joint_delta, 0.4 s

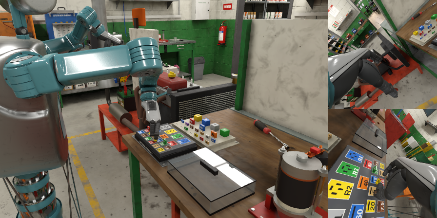R joints 109 24 -121 98 -82 99 2, 442 -221 52, 0 0 -100, -39 -92 0, 16, tips 17 25 106, 17 69 108, 6 43 74. L joints 98 47 -56 128 73 -108 71, 442 187 288, 0 0 -100, -100 0 0, 96, tips 15 12 123, 21 -106 124, 4 -106 125. Torso joints 288. Base. Camera 72 -958 480, 45 82 -36, 87 -49 -2

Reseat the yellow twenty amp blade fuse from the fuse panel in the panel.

R480494493492487487505499t500500500i500499500m500500500 B500500500
